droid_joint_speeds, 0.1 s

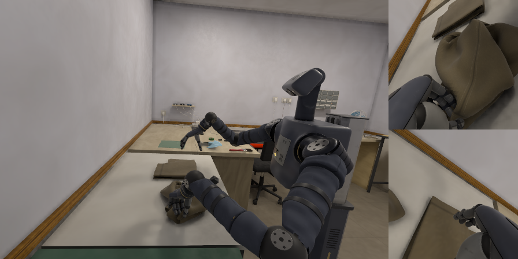R joints 50 48 -32 115 48 -97 40, 547 -262 196, 0 0 -100, 100 0 0, 96, tips 15 -12 123, 21 106 124, 4 106 125, -13 107 122, -28 104 102. L joints 51 47 -60 105 68 -59 -5, 524 135 40, 0 0 -100, -59 81 0, 10, tips 15 -31 125, 21 -58 126, 4 -54 126, -12 -54 122, -28 -90 109. Torso joints 658. Base. Camera 430 800 532, 10 -98 -20, -99 -11 6

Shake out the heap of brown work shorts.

[0.00, 0.00, 0.00, 0.00, 0.00, 0.00, 0.00, 0.00, 0.000, 0.000, 0.000, 0.000, 0.000, 0.000, 0.000, 0.000, 0.000, 0.000, 0.000, 0.000, 0.000, 0.000, 0.000, 0.00, 0.00, 0.00, 0.00, 0.00, 0.00, 0.00, 1.00, 0.001, -0.018, 0.001, 0.000, 0.000, 0.000, 0.000, 0.014, 0.001, 0.000, 0.015, 0.000, 0.000, 0.000, 0.000, 0.000, 0.000, 0.000, 0.00]
